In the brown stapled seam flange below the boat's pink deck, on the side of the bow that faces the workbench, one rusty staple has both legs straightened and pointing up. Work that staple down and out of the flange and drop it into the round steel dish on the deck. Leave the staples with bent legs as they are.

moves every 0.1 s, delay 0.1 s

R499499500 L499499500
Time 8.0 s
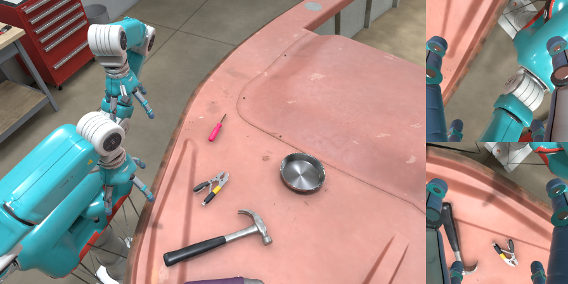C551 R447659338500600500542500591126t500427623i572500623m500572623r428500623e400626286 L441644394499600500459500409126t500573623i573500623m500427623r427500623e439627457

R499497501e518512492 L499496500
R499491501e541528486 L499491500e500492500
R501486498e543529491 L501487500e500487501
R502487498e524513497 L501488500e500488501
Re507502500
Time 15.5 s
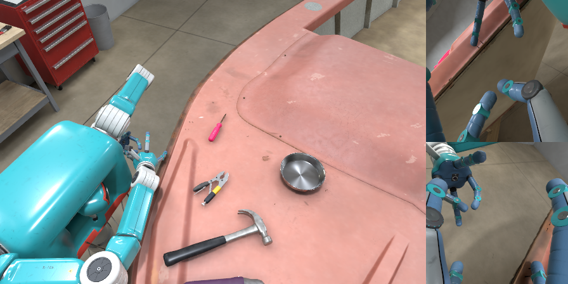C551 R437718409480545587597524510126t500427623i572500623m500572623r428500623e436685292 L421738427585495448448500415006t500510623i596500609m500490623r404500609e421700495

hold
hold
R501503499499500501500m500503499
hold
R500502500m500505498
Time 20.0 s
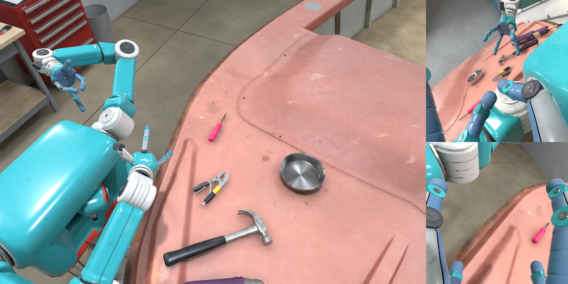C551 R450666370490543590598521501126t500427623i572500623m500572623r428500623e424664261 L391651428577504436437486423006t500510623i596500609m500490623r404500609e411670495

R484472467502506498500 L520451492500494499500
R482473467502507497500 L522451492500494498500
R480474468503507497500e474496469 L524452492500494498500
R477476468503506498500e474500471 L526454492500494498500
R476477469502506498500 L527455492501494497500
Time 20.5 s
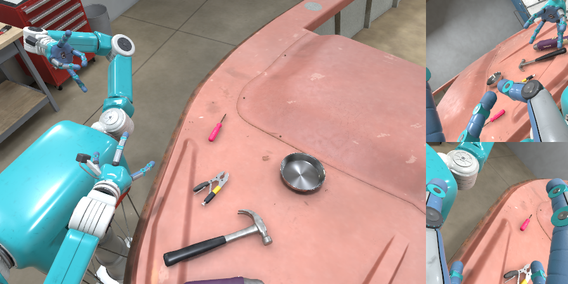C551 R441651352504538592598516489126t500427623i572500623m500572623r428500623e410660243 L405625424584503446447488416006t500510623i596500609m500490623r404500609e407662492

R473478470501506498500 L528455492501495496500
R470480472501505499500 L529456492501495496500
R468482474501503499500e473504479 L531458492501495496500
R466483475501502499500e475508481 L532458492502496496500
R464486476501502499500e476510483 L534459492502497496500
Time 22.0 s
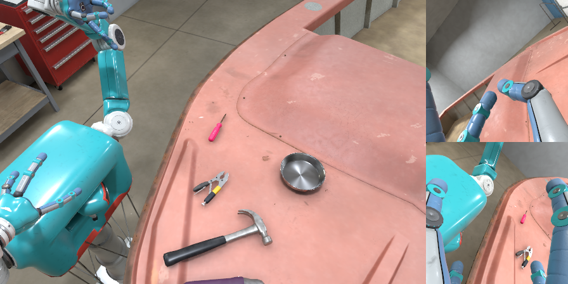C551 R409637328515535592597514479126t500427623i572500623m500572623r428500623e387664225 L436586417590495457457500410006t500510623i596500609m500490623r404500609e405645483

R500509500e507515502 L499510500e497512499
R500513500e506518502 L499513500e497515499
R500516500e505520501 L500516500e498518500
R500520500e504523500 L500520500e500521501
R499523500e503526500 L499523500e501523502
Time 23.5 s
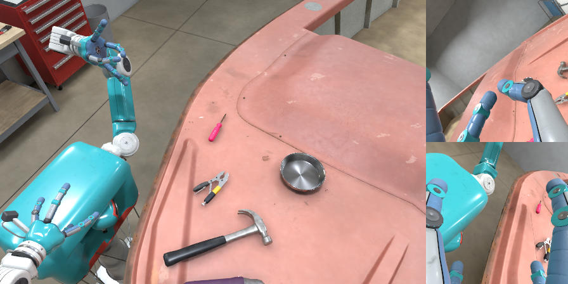C551 R410670327515535592597514479126t500427623i572500623m500572623r428500623e392700226 L436619417590495457457500410006t500510623i596500609m500490623r404500609e404678483

R500519500e502522500 L500519500e500520499
R500520500e502523500 L500521500e500521500
R500519500e502522500 L499520500e500521500
R499519501e502522500 L500519500e500520499
R499520500e502522500 L500520500e500521499
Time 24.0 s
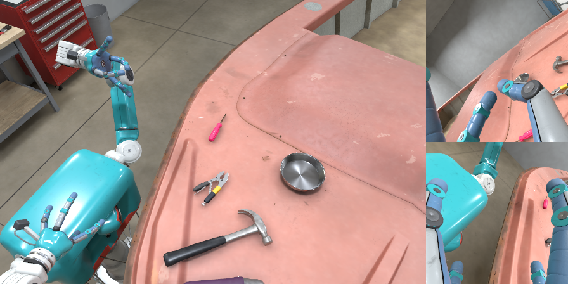C551 R410681327515535592597514479126t500427623i572500623m500572623r428500623e394711226 L437631417590495457457500410006t500510623i596500609m500490623r404500609e404690483

R500521500e502523500 L500520500e500521499
R500520500e503522500 L499520500e500521499
R500519500e503521500 L499519500e500520499
R500518500e502520500 L500518501e500519499
R500519500e502521500 L500519501e501520499
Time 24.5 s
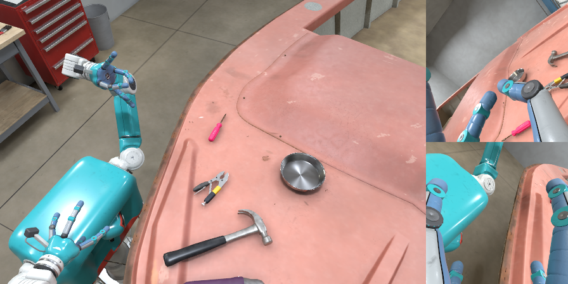C551 R410693327515535592597514479126t500427623i572500623m500572623r428500623e395723226 L437642417590495457457500410006t500510623i596500609m500490623r404500609e404701483

R499520501e503522500 L499520500e501521499
R499520501e503522500 L499520500e501521499
R500520500e503522500 L500519500e501521499
R500519500e503521500 L500519500e500520498
R499516500e504519501 L499517501e499519498
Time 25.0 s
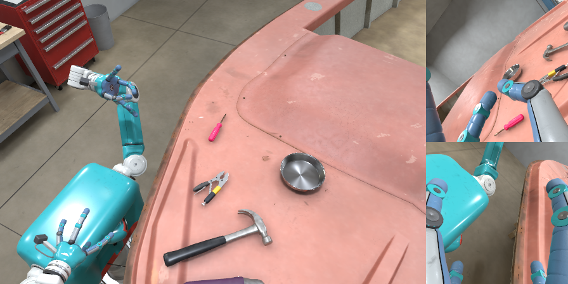C551 R410704327515535592597514479126t500427623i572500623m500572623r428500623e397735226 L437654417590495457457500410006t500510623i596500609m500490623r404500609e405713482

R499512500e504516501 L499513501e498517496
R499509501e503512501 L499509501e499512497
R499505500e502507500 L499504500
R499501500 L499501500
hold
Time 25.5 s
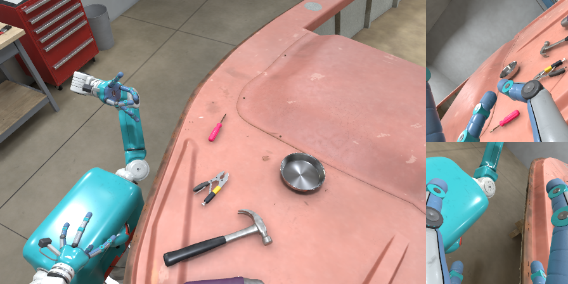C551 R409709327515535592597514479126t500427623i572500623m500572623r428500623e398740227 L436658417590495457457500410006t500510623i596500609m500490623r404500609e404718481

hold
hold
R500500500 L500500500
R500503500e502506500 L500503500e499505499
R500508500e503511500 L500508500e499510499
R501513500e503515500 L500513500e500514499
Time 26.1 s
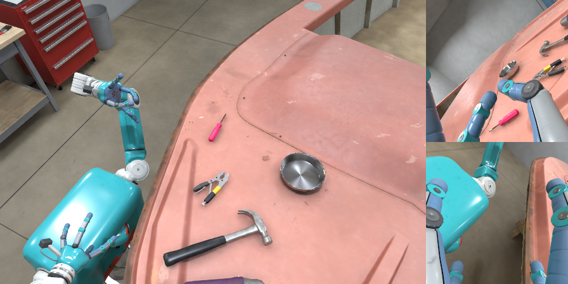C551 R410711327515535592597514479126t500427623i572500623m500572623r428500623e399743227 L436661417590495457457500410006t500510623i596500609m500490623r404500609e404721481

R500518500e503519499 L501518500e502518499
R500522500e503523499 L501522500e504521499
R501525500e503526498 L501525500e505524500
R500524500e503525498 L500524500e503523500
R500521500e503522498 L500521500e502521499
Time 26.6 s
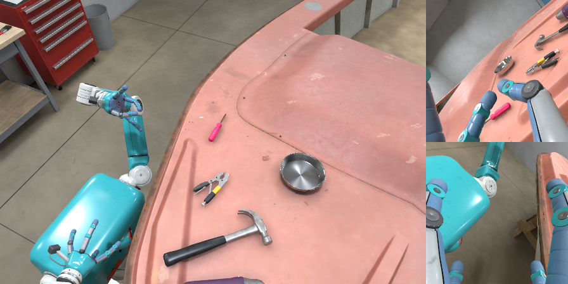C551 R410724327515535592597514479126t500427623i572500623m500572623r428500623e401755226 L437673417590495457457500410006t500510623i596500609m500490623r404500609e406733481

R500519500e503520499 L500519499e502519498
R500518500e504520499 L500518499501500501500e502519497
R500519500e504520499 L500519500e503520497
R500520500e503521498 L500520500e503521498
R500521500e503521498 L500521501e503522499
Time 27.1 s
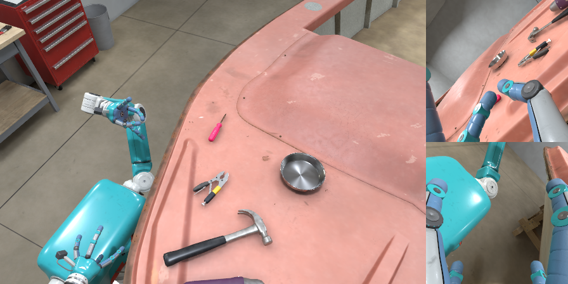C551 R410735327515535592597514479126t500427623i572500623m500572623r428500623e403766226 L437685416590496457457500410006t500510623i596500609m500490623r404500609e407744480

R499519500e504520499 L500519501e503521498
R499519500e505520499 L500519500e503521497
R500519500e505521499 L500519500e503521497
R500521500e504521498 L500521500e504522498
R500521500e504521498 L499520500e503522498
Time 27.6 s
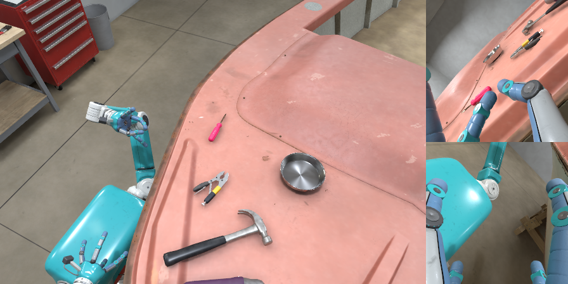C551 R410747327515535592597514479126t500427623i572500623m500572623r428500623e405777225 L438696417590496457457500410006t500510623i596500609m500490623r404500609e409756479

R499520500e504520498 L499520500e503521498
R499518501e504518499 L499519500e503520498
R499517501e504517499 L499517501e503520497
R499518500e505519499 L499518501e503521497
R499519500e505519498 L498519500e503521497
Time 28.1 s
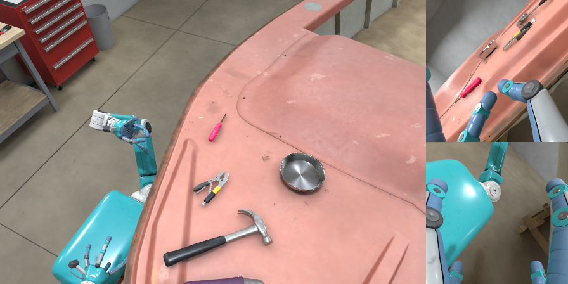C551 R410758327515535592597514479126t500427623i572500623m500572623r428500623e407787224 L438707417590496457457500410006t500510623i596500609m500490623r404500609e411767477

R499516501e505516499 L498517501e502520496
R498512501e505513500 L497512502500500499500e500518495
R498507501e503508500 L497507501e500511497
R498501501e502503500 L497502501
R498499501
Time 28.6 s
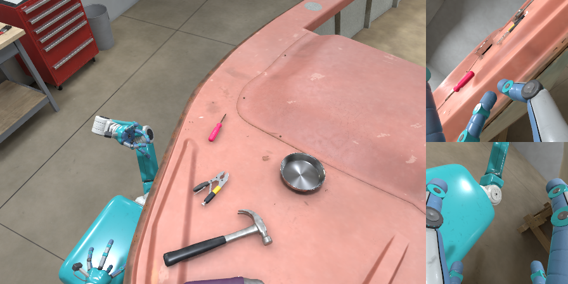C551 R410764327515535592597514479126t500427623i572500623m500572623r428500623e409792225 L436713417590495457457500410006t500510623i596500609m500490623r404500609e411775475

hold
hold
hold
hold
L500499500
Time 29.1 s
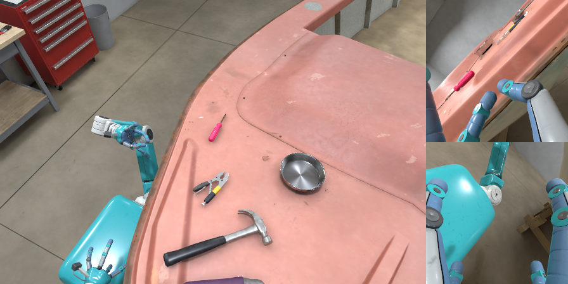C551 R409764328515535592597514479126t500427623i572500623m500572623r428500623e409792225 L436713417590495457457500410006t500510623i596500609m500490623r404500609e411775475

hold
hold
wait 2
L503503498500499502500t500495500m500506500
L508507496501499504500e508497500
L512511494503500506500t500495500m500506500e515495499
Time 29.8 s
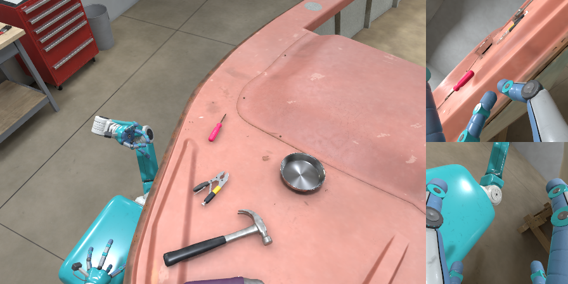C551 R409764328515535592597514479126t500427623i572500623m500572623r428500623e409792225 L437715416591497458458500409002t500508623i596500609m500492624r404500609e413774475

L514513493504500508500t500497498m500505497e516495498
L511511493503500507500t500491495i498500501m500514492r502500501e513495498
L508508495502500505500t500490494i495500505m500515491r505500505e510496499
L504504498501500503500t500496498m500506497
Li495500504m500506497r505500504
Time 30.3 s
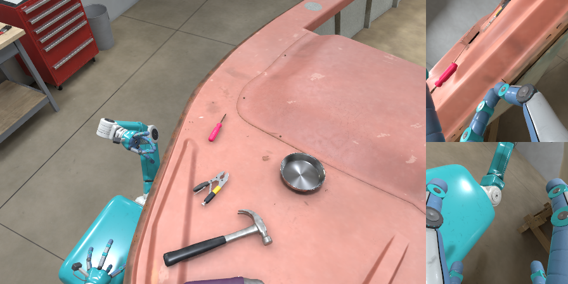C551 R409764328515535592597514479126t500427623i572500623m500572623r428500623e409792225 L443721413590510458458499409000t500505623i593500611m500496623r407500611e419772475

Li495500504m500506497r505500504
L500499500i496500503m500506497r504500503
L501499500
L508498498501501500500t500497498m500505497
L515497496
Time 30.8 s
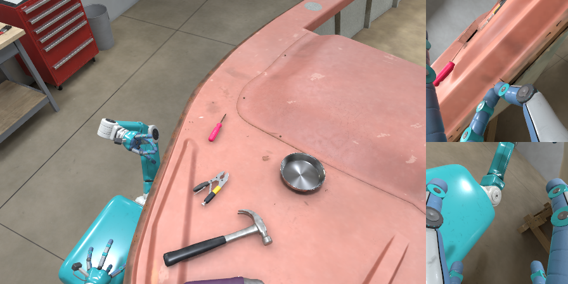C551 R409764327515535592597514479126t500427623i572500623m500572623r428500623e409792225 L444721413590510458458499409000t500505623i588500615m500496624r412500615e420772475

L518498495
L517498496m500505497
L514498497
L510499497t500497498
L506500498
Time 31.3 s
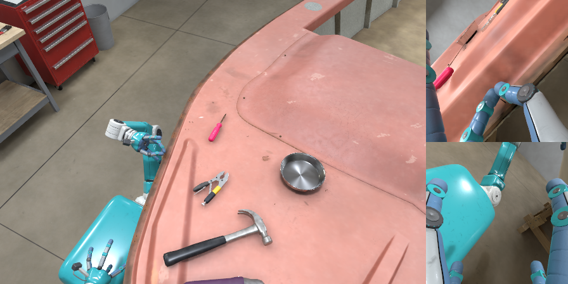C551 R410764327515535592597514479126t500427623i572500623m500572623r428500623e409792224 L453721411590511457457500410000t500506623i587500616m500496623r413500616e423772475

L503501500
L501503500
L500505500m500504497
L499505501t500497498
L499505501
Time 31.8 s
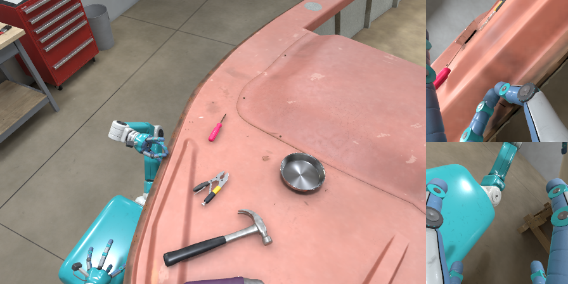C551 R410764327515535592597514479126t500427623i572500623m500572623r428500623e409792224 L455723411590510457457500410000t500506623i587500616m500496623r413500616e425773476

L499506500t500495497m500509495
L500508499t500489493m500519487
L500508498t500486490i497500502m500528479r503500502
L498506500t500489493i496500503r504500503
L498508500i495500503m500527480r505500503
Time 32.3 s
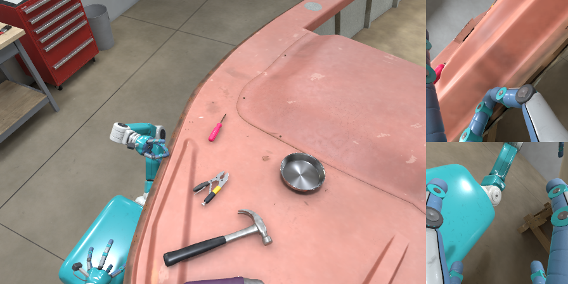C551 R410764327515535592597514479126t500427623i572500623m500572623r428500623e409792224 L455725411590510457457500410000t500499619i586500616m500495623r414500616e427774477

L498510500t500489493
L499512501t500488493i499500501m500528479r501500501
L499514501i498500501r503500501
Lr502500501
Li499500500r501500500
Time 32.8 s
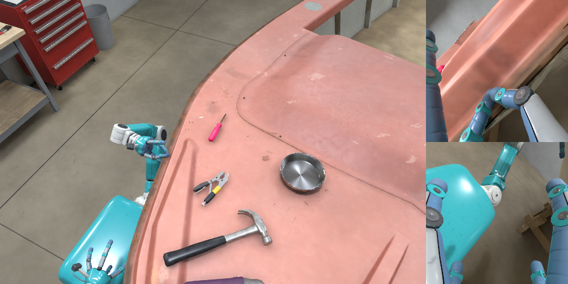C551 R409764327515535593597514479126t500427623i572500623m500572623r428500623e409792224 L455725410590507457457500410000t500499620i582500619m500494624r419500620e428775478

L500500502500500500500i499500501r502500501
Li498500501r503500501
Li498500501
L500501502i501500499r503500501
Li500500499r503500501
